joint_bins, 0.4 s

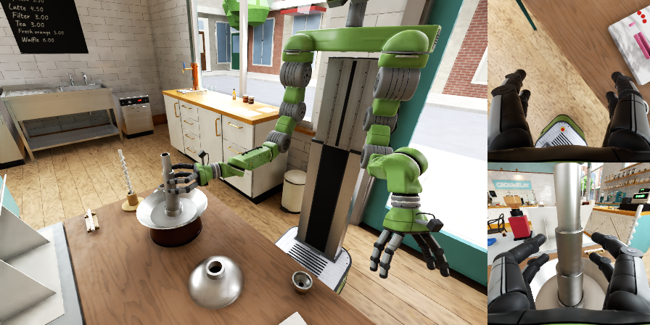R joints -3 -3 30 67 91 31 -18, 718 -281 225, 91 -41 -1, -41 -91 0, 69, tips 18 -43 146, 18 43 147, -18 43 146, -18 -42 146. L joints 22 -25 63 80 134 109 -104, 491 415 168, 35 35 -87, 71 -71 0, 126, tips 18 74 147, 18 -74 147, -18 -74 147, -18 74 147. Torso joints 756. Base. Camera 1035 364 642, -65 -60 -46, -68 73 1

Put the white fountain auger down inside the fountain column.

124 93 142 155 131 142 116 107 128 135 128 128 119 127 128 119 127 128 138 127 128 128 128 128 128 128 128 255 128 128 128 128 128 128 128 128 128 128 128 128 128 128 128 128
